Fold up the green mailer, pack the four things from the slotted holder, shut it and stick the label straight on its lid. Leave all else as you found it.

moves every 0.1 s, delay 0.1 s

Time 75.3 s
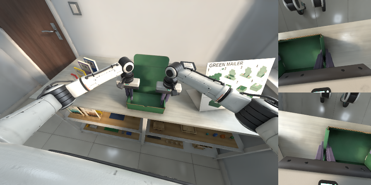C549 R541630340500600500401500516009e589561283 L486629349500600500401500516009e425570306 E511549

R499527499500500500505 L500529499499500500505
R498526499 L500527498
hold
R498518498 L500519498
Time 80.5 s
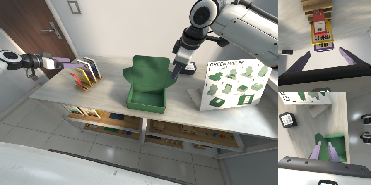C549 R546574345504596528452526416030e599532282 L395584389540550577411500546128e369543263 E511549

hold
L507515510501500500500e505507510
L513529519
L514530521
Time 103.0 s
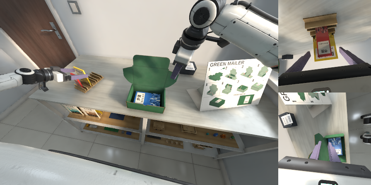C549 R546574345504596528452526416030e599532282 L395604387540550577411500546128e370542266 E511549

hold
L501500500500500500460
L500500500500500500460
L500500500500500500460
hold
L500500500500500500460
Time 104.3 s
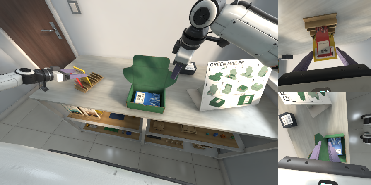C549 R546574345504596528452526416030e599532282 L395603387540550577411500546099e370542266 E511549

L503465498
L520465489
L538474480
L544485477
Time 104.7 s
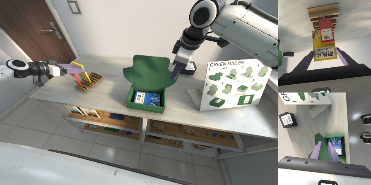C549 R546574345504596528452526416030e599532282 L401591384540551577411500546099e368538261 E511549

L542493477
L540496479499500499500
L535498483495497497500
L528500487492494496500
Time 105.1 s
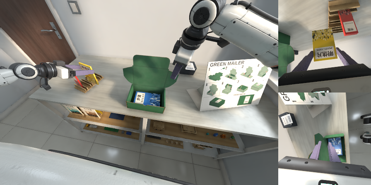C549 R546574345504596528452526416030e599532282 L420588374539551576411501545099e366536255 E511549

L525501490491492495500
L527503489486488493500
L531504488480482490500e507502525
L532504487477478488500e511501533
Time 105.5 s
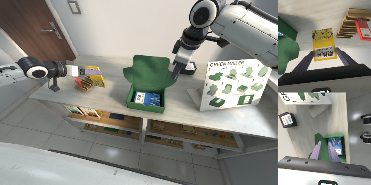C549 R546574345505596528452526416030e599532282 L432589369532562571406517528099e367537258 E511549

L534505486476477488500e516500539
L534505485475478488500
L535505485475478487500
L536505484475478487500
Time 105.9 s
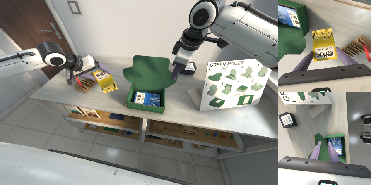C549 R546575345505596528452526416030e599532282 L447591363523581554408537484099e374537274 E511549

L536504484475478488500
L536503484475478488500
L537502484476478488500
L542508484477479488500e525501524
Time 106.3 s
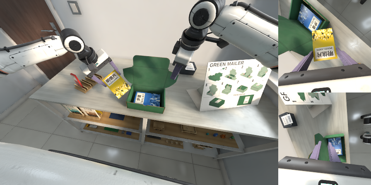C549 R546575345505596528452526417030e599532282 L463593356526592528429538440099e385538290 E511549

L547517484477479488500
L552524485478479488500
L556529485478480489500
L556531486479481489500
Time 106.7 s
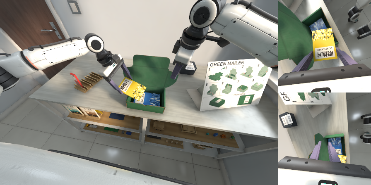C549 R546574345504596528452526417030e599532282 L485601349537593505459521411099e398540301 E511549

L554530487481482489500
L539521491487487492500
L518509496494494496500
L504502499
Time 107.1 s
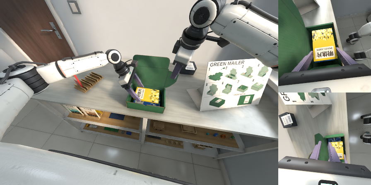C549 R546574345504596528452526417030e599532282 L505612344549587492482501402099e410550306 E511549

L500500500
L500500500500500500500
hold
hold
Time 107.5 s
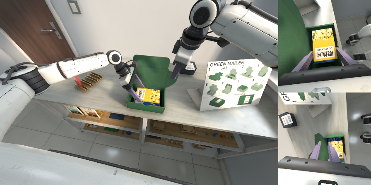C549 R546574345504596528452526416030e599532282 L505612344549587491483500401099e411551306 E511549

L500501505
L501504511e507498503
L501515509
L500528504
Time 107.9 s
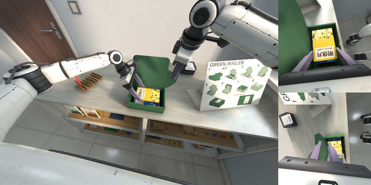C549 R546574345504596528452526416030e599532282 L506614347549587491483500401099e412551307 E511549

L500527500
L500515500
L500506500
hold
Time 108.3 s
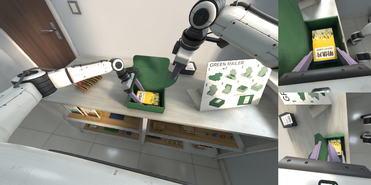C549 R546575345504596528452526416030e599532282 L506623347549587491483500401099e414556307 E511549

hold
L500500500500500500511
hold
hold
hold
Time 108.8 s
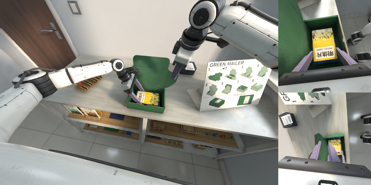C549 R546574345504596528452526417030e599532282 L506624347549587492483500401109e414556307 E511549

L500499500
L495490501
L489478502
L487472501
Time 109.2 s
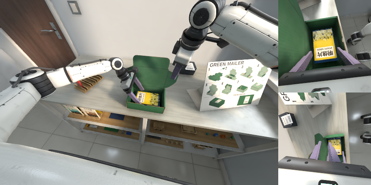C549 R546575345504596528452526416030e599532282 L504620348549587492483500401110e413555307 E511549

L488473499
L482476496500501501500
L474478493502502501500e478485492
L462480498510509504500
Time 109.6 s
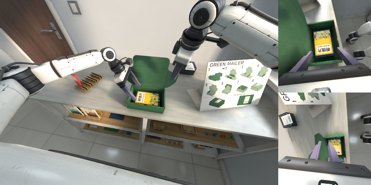C549 R546575345504596528452526416030e599532282 L497609347549587492482501402110e407550305 E511549

L451483506519517509500
L447484511523521512500
L446483513524523513500
L447483513525523513500
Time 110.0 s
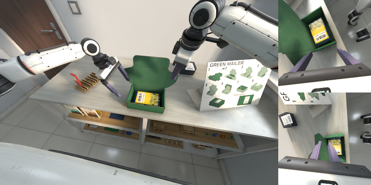C549 R546575345504596528452526416030e599532282 L475601349536593508456524414110e394543298 E511549

L447483513525522513500
L447482513524522513500
L448481513524522513500
L446485512525522512500
